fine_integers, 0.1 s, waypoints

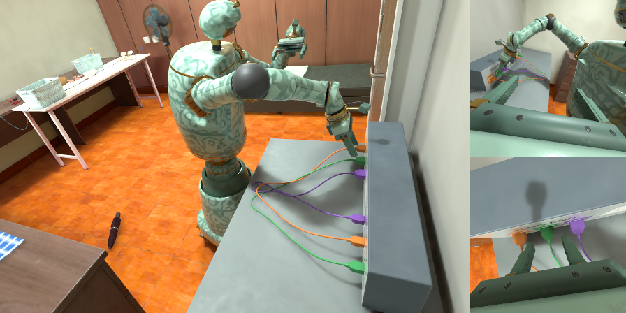R 593 -270 914, 40 -6 -91, -15 -99 0, 54. L 367 129 1120, -14 -97 -19, -99 15 0, 110. Base. Camera 456 -1057 1465, -28 77 -57, 96 21 -18
59270,-26964,91407,30309,-2347,6491,5350,36719,12902,111999,12256,-14253,10154,11000,0,0,0

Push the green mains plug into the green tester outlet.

54581,-26189,95725,30282,-2450,6413,5350,36687,12896,112018,12261,-14255,10155,11000,-19,0,-4
